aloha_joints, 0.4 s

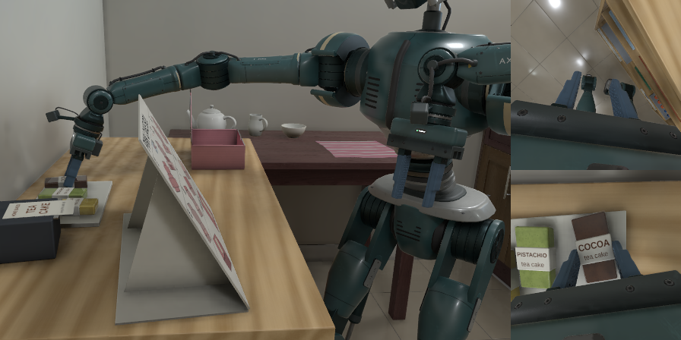R joints 86 57 -105 42 99 -54 9, 579 -614 33, 34 -16 -93, -41 -91 0, 49. L joints 115 50 -106 138 91 -79 87, 333 158 147, 20 -1 -98, 0 -100 0, 44. Torso joints 386. Base. Camera 1057 514 405, -68 -68 -28, -72 70 3
[2.007, 0.867, -1.857, 2.413, 1.597, -1.383, 1.519, 0.40, 1.504, 0.999, -1.839, 0.731, 1.729, -0.946, 0.164, 0.45, 0.386, 0.000, 0.000, 0.000]

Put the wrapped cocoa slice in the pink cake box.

[2.007, 0.867, -1.857, 2.412, 1.597, -1.383, 1.518, 0.40, 1.502, 0.999, -1.839, 0.730, 1.729, -0.944, 0.164, 0.42, 0.386, 0.000, 0.000, 0.000]
